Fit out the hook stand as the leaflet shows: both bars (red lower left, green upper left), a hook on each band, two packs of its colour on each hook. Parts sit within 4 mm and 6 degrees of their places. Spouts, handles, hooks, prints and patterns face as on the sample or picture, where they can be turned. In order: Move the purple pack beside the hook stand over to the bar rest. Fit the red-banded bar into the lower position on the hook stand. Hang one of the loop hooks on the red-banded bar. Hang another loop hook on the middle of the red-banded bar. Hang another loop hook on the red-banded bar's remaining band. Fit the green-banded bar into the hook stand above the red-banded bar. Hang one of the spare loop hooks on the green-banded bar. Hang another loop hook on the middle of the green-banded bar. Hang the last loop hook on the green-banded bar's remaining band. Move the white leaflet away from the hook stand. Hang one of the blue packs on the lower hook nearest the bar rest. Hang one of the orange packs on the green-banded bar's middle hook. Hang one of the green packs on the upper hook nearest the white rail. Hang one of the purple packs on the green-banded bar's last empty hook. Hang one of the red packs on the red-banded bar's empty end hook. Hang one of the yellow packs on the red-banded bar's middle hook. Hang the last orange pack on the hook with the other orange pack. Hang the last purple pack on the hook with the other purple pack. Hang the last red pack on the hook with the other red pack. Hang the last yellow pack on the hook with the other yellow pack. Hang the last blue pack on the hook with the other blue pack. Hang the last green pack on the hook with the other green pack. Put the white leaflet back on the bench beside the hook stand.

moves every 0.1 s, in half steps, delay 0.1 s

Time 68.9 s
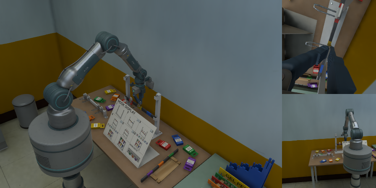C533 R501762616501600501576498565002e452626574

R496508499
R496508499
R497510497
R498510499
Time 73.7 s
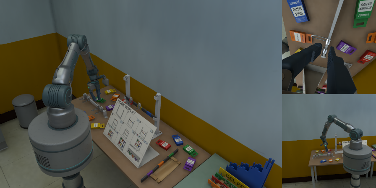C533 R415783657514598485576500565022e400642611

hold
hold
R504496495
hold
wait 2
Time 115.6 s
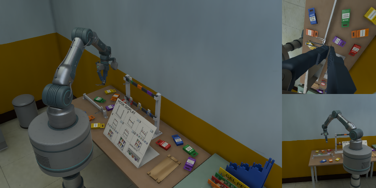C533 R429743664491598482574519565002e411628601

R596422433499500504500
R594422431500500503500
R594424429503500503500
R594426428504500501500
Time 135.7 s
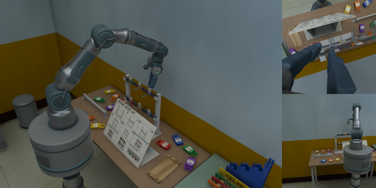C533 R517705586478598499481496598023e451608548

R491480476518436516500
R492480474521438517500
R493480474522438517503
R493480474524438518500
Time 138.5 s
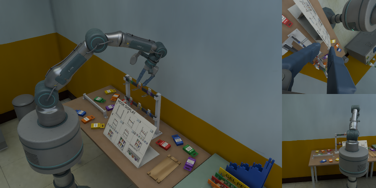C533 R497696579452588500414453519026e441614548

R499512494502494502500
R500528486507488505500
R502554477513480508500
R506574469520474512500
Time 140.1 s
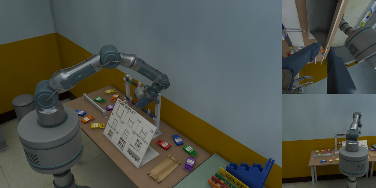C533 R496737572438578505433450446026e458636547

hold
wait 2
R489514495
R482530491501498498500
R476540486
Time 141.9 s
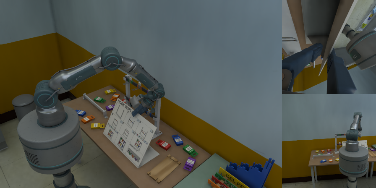C533 R489752568439579505432451445010e459639546

hold
hold
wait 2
R496480494501498498500
R495462488501496498500
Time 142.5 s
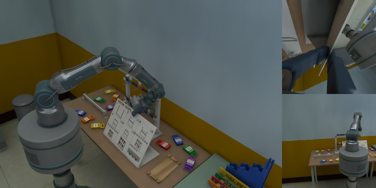C533 R489752568439579504433451445002e459639546

R490452475502486496500
R484454460500474496500
R479464447498460495500
R475472439496448495500
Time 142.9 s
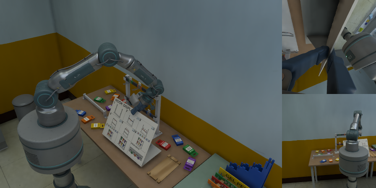C533 R488745563441581499437454438002e455631545

R471482435494440495500
R474486434493436496500
R475490437493434498500
R481494438493432500500
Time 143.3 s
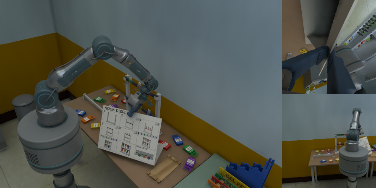C533 R483741550451583474465453419002e449622547

R484498441492432502500
R484500444491434503500
R486502446493434506500
R486506449495434509500
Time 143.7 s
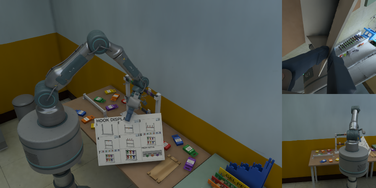C533 R480741538470581450507449414002e443616549

R488514454496436510500
R491518462497442510500
R492522475498458508500
R495522485500474504500
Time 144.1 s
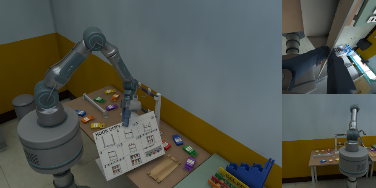C533 R479744528492578439547449428002e439612550

R496514494
R496502498500498500500
hold
hold
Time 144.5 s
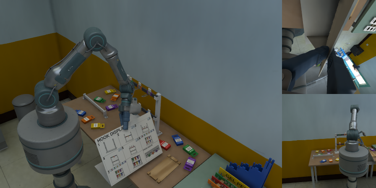C533 R478748526497579438556450434002e439613550

hold
R498496499
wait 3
R498498499
R498504499
R496508498
R496508500
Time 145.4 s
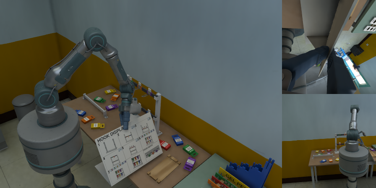C533 R478749526497579438556450434002e440613550

R496508500
R497508501498498499500
R498508499
R498508499
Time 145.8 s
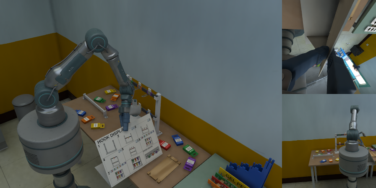C533 R478751526497578438556450434002e441615551

R496494498
hold
R498494499
hold
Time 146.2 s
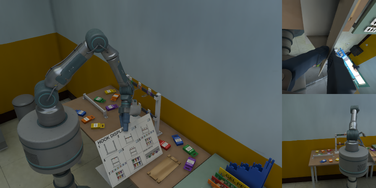C533 R478751526498578438557450435002e441615551

hold
hold
R496498498500500500516
hold
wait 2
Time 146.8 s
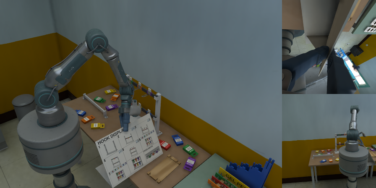C533 R478752526498579438556450434005e442615551

hold
hold
R492480507
R486462513
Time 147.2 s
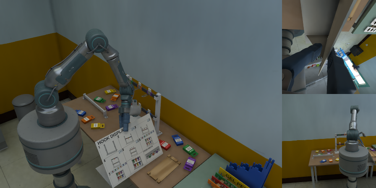C533 R478752526498578438557450435022e442615551

R482450518
R479448518500502500500
R476448524498504499500
R471454530497504496500
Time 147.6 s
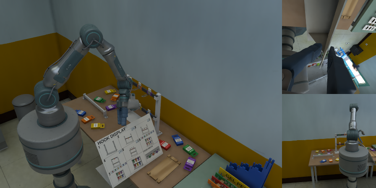C533 R475742530498578438556450434022e435609551

R460470545495508493500
R448490561494512490503
R434512580493516486500
R424528591493518482509
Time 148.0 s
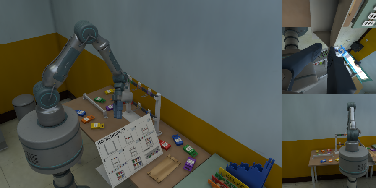C533 R466737541498576435549444433022e428605557

R418538595493520478500
R419542595495518477506
R419544593497516474500
R418546593499514471506
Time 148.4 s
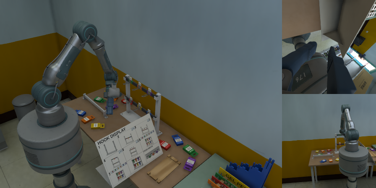C533 R450745561502573432530434431037e422611574

R418548592503514470500
R418548592506512469505
R417548591511512470500
R417548592515512468506
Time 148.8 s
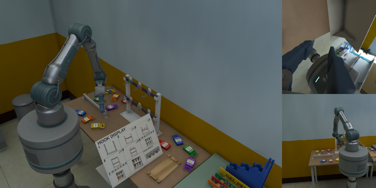C533 R433755580513572432508431428047e411619592

R417548590516510468500
R415550591520510468505
R413550590523510470500
R413548590526510472503
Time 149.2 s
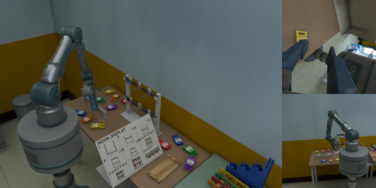C533 R416765599526575439487440421058e394627606

R414548588529508473500
R413548587532508476500
R412548588536510479500
R411548587537510480500
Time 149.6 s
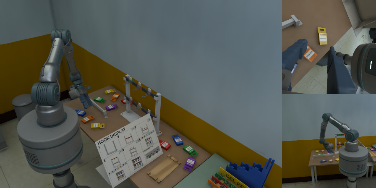C533 R397775618537580453472461412061e375634614

R413552584538510484500
R414554580538510487500
R429554566533508492500
R448554551527506494500
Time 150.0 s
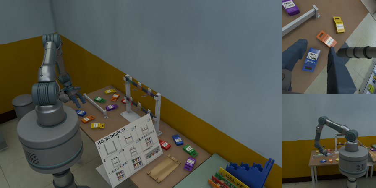C533 R379786635545585471462488408061e358643617

R473548531518506498500
R489538515513504499500
R500520504
R500506500
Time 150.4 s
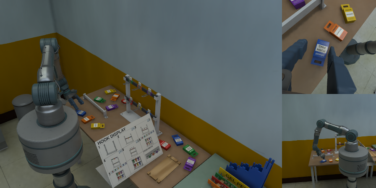C533 R373796641546586479459500409061e351651619

hold
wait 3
R503498497
R505498496
hold
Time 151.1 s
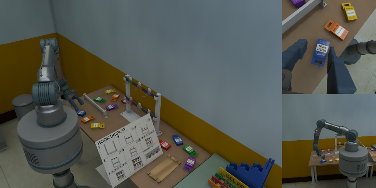C533 R373796641546587479459500409061e351652619

hold
R501496497
hold
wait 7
R504516494
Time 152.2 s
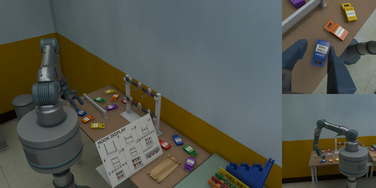C533 R374796640546587479459500409061e352652619

R506536489
R508546488
R509540490
R509534491503500501500
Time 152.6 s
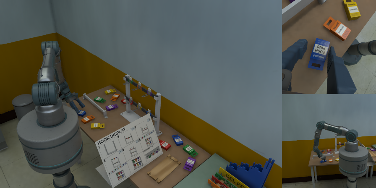C533 R375804639546586479459500409061e352657621

R508526494
R505516496
hold
hold
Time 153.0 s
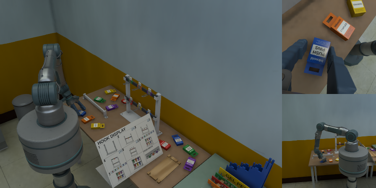C533 R376809639545587480459501409061e352662622

R501496497500500500483
hold
hold
hold
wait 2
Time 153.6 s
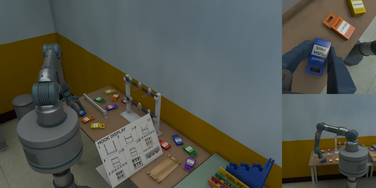C533 R376809639545587480459500409048e352662622

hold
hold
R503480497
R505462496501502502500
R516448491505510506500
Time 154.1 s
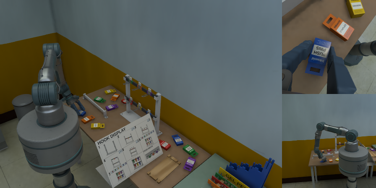C533 R376806638545587480459500409048e353661622

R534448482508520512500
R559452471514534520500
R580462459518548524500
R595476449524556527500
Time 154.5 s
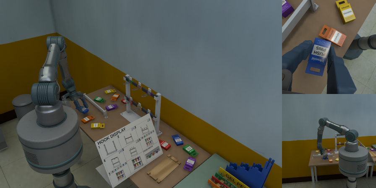C533 R385797634532593480443502418048e363648620

R601486447527558525500
R598492446531560523500
R598494448533560520504
R600496451535560516500
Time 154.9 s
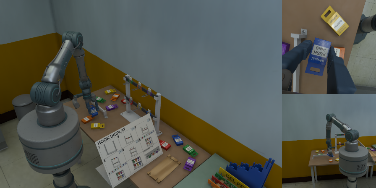C533 R406794624508599491414502449049e392638613

R601498453537558512500
R602500451538558508500
R608500452538558504500
R609498452540558500500
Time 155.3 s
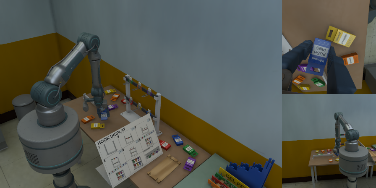C533 R427795614500599516400502490048e420636599

R610496451542558496500
R613492445543558489500
R616488442542556487500
R620482438542554480500
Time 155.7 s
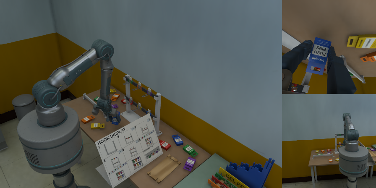C533 R451794603515589542405501532048e444641581

R620480434543552477500
R619476433542550472500
R615472439537544469500
R602474452531534471500
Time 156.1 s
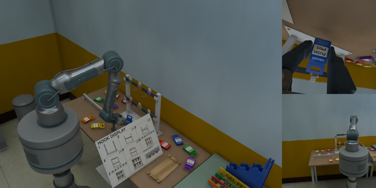C533 R477790589546569555423500564048e460650560

R585478469525526474500
R564486490517516480500
R544492508509508487500
R522496511
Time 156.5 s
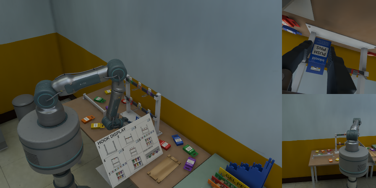C533 R494786584565552556435500576048e466659551

hold
hold
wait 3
R496498502
hold
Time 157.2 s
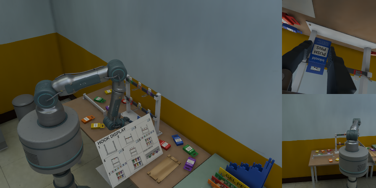C533 R496786585566550556435500576048e466660552

hold
hold
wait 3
R505492504505502497500
R512488510508502494500
